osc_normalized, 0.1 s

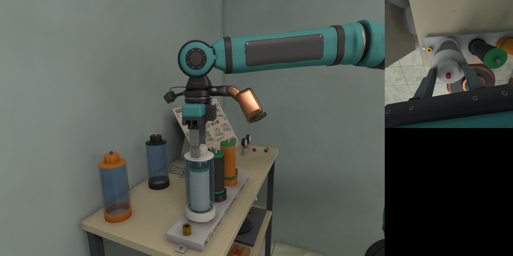R 505 357 223, 0 0 -100, 39 -92 0, 54. Camera 119 827 421, 64 -74 -23, -76 -65 -3

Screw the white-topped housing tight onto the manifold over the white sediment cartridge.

[0.000, 0.000, 0.000, 0.000, 0.000, 0.000, 0.69]
